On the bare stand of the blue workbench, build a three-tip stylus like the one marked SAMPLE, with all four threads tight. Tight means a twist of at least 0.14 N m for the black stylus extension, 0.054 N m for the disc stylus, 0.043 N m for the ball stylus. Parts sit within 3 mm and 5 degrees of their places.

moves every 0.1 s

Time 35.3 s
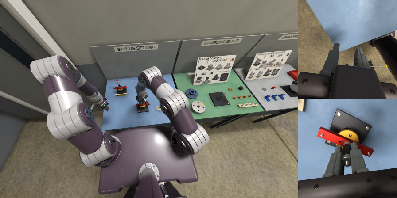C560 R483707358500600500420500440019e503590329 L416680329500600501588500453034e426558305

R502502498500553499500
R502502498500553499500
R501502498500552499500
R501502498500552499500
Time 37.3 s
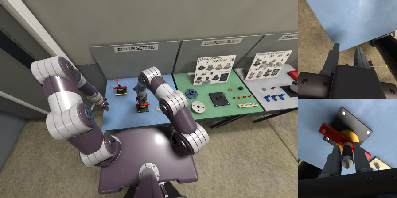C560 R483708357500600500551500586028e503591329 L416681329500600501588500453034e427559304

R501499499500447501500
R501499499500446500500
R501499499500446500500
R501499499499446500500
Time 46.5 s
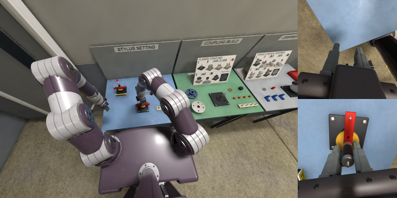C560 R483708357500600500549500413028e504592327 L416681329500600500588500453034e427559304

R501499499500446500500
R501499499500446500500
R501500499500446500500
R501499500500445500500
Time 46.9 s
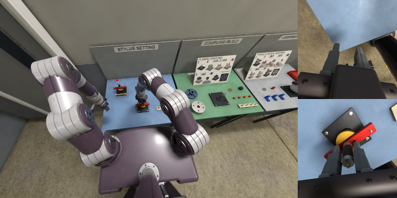C560 R483709358501600500598499478028e503592327 L416681329500600500588500453034e427559304

R501499499500446500500
R501499499500450501500
R501499499499470501500
R501499499500490500500
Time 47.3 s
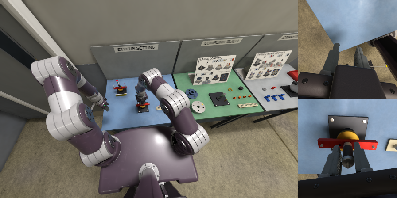C560 R483708358500600500593500536028e504592327 L416681329500600500588500453034e427559304

hold
hold
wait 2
R502499500
hold
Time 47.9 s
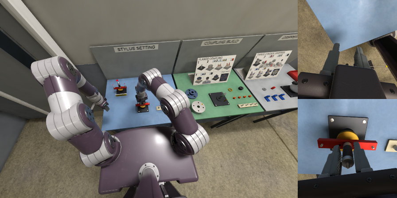C560 R483708358500600500593499536028e504592327 L416681329500600500588500453034e427559304

hold
hold
R501500499500500500472
hold
hold
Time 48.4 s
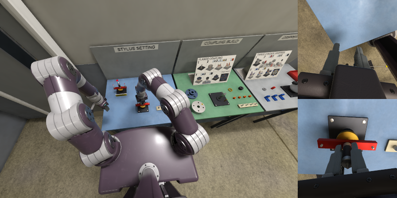C560 R483709358500600500593500536019e503592328 L416681329500600500588500453034e427559304

hold
R502499499500512500500
R502499499500535500500
R501499499500550500500
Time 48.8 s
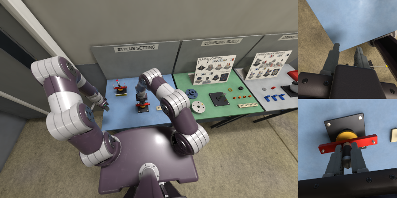C560 R484709358500600500600500501019e504592327 L416681329500600500588500453034e427559304

R501499499500553500500
R501499499501553500500
R501499499501554500500
R500499499501554499500
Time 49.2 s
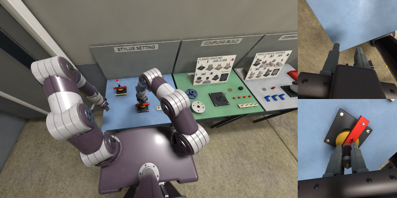C560 R484709358500600500568500427019e504592327 L416681329500600500588500453034e426559304

R500499499500555499500
R500499500500554499500
R500499500500554499500
R500499500500553499500
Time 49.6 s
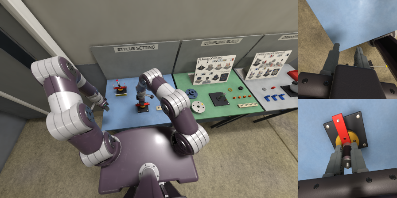C560 R484709358499600500491500400019e504592328 L416681329500600501588500453034e426559305

R500499500500553499500
R500499501500554499500
R500499501500555499500
R500499501500554499500
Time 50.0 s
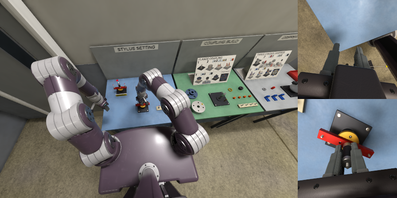C560 R484709358500600500420500440019e504592328 L416681329500600501588500453034e426559305

R500499501500554499500
R500499501500554499500
R501499502500553499500
R501499502500554499500
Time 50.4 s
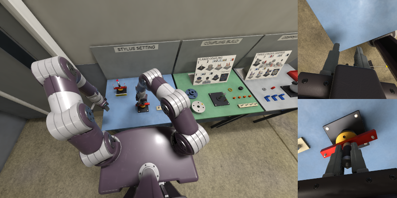C560 R484709358500600500402500519019e504592328 L416681329500600501588500453034e427559305

R501499502500554499500
R502499502500554499500
R502499502500555499500
R502499501500554499500
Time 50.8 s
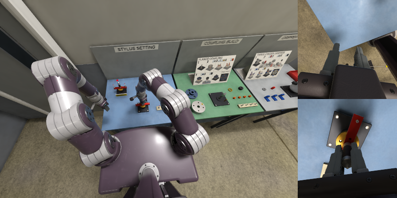C560 R484709358500600500449500586019e504592328 L416681329500600501588500453034e427559305

R502499501500554499500
R502499501500554499500
R503499501500554499500
R503498500500553499500
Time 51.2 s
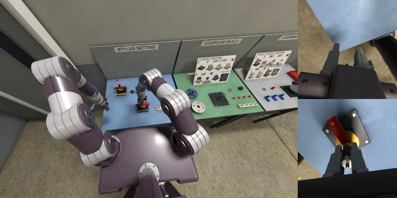C560 R483709358499600500529500596019e504592328 L416681329500600501588500453034e427559305

R503498500500554499500
R503498500500542499514
R502498499500519499509
hold
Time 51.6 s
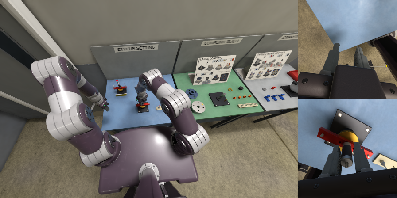C560 R483708358500600500571500571028e504592327 L416681329500600500588500453034e427559304

R501499499
R501500499500487500500
R501500499500465500500
R501499499500451500500
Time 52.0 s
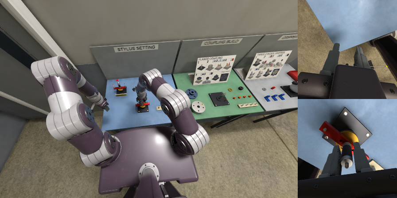C560 R484709358500600500542500591028e504592327 L416681329500600500588500453034e427559304

R501499499499446500500
R501499499499446500500
R501499499500446500500
R501499499500446501500
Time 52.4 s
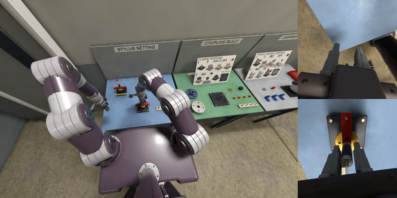C560 R483709358501600500460500592028e504592327 L416681329500600500588500453034e427559304

R501499499499446501500
R502499499499446500500
R501499499500446500500
R501499499500446500500
